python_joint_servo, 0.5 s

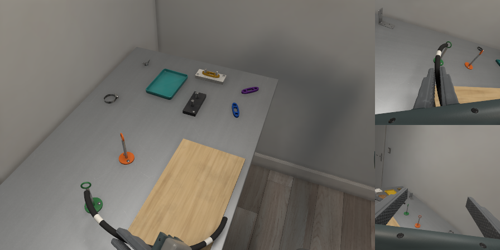R joints 53 31 -26 120 -87 55 -18, 574 -12 491, 22 97 -8, 97 -21 12, 128. L joints -40 14 48 135 -129 45 22, 355 545 111, 89 17 -43, 39 -76 51, 11. Torso joints 749. Camera 40 587 727, 60 -38 -71, -53 -85 1
right.servo_j([0.924, 0.547, -0.455, 2.087, -1.526, 0.960, -0.318])
right.gripper.move(0.128)
left.servo_j([-0.694, 0.251, 0.831, 2.365, -2.249, 0.790, 0.390])
left.gripper.move(0.011)
torso.move(0.749)

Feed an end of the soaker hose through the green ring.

left.servo_j([-0.605, 0.270, 0.799, 2.378, -2.340, 0.901, 0.465])
left.gripper.move(0.000)
